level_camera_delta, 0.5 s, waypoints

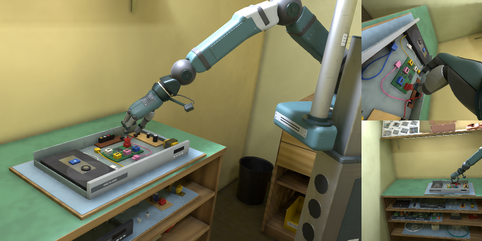R -108 403 996, -32 90 31, -71 -1 -70, 14, tips 15 27 124, 16 67 126, 6 44 73. Base. Camera 490, 3 33 94, 99 -10 0

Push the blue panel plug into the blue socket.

R510500460480524478501t500500500i500500499m500500501 B500500500
